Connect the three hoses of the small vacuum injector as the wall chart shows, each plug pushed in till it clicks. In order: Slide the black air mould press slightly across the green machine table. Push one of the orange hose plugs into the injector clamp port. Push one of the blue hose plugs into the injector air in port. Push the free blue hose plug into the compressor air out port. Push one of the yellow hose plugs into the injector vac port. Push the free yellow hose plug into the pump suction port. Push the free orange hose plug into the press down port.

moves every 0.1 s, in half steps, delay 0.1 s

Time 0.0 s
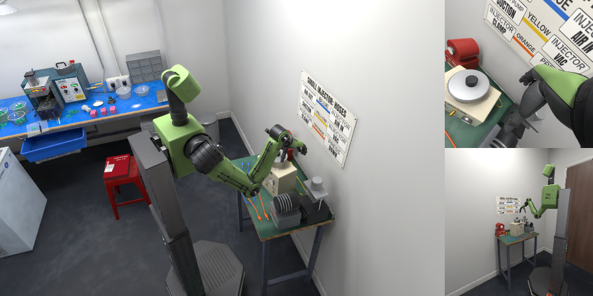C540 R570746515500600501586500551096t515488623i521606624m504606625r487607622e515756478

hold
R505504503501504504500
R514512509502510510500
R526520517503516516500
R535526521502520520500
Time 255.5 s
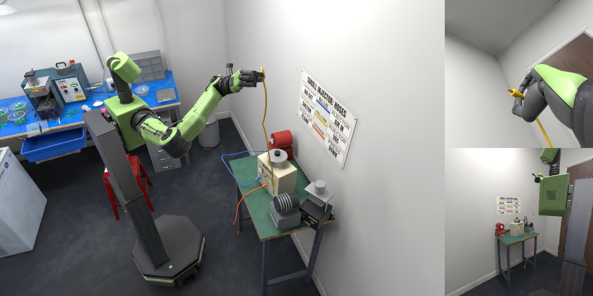C540 R530616474596494474476438426002t518534606i519557608m506545563r490543556e448663451

R498500502
hold
hold
hold
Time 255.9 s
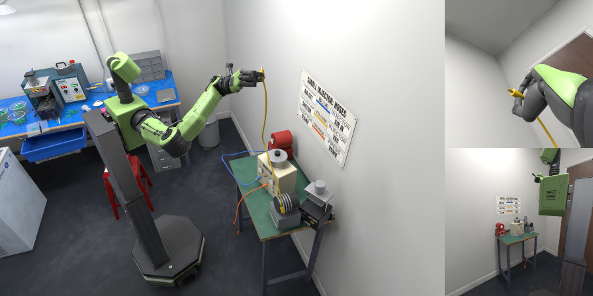C540 R530616474596494474476438426002t518534606i519557608m506545563r490543556e448663451

hold
hold
hold
hold
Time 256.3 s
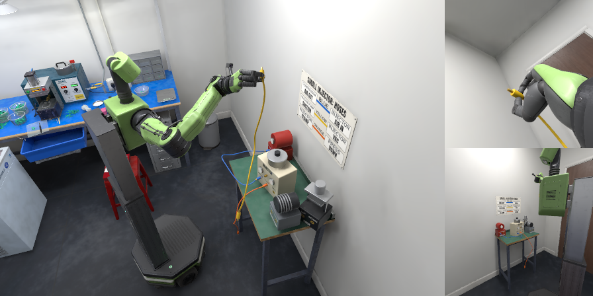C540 R530616474596494474476438426002t518534606i519557608m506545563r490543556e448663451

hold
hold
hold
hold
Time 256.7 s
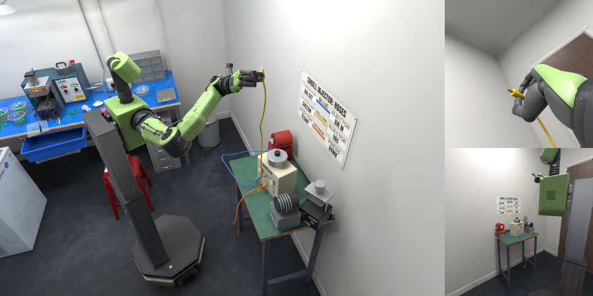C540 R530616474596494474476438426002t518534606i519557608m506545563r490543556e448663451

hold
hold
hold
hold
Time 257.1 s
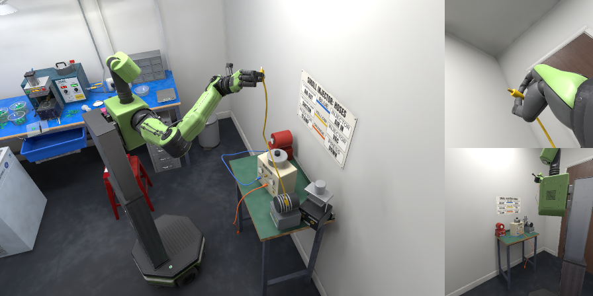C540 R530616474596494474476438426002t518534606i519557608m506545563r490543556e448663451

hold
hold
hold
hold
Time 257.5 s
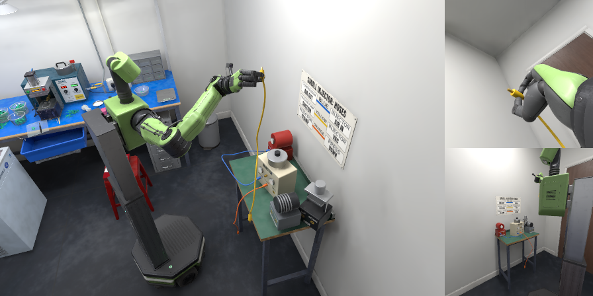C540 R530616474596494474476438426002t518534606i519557608m506545563r490543556e448663451

hold
hold
hold
hold
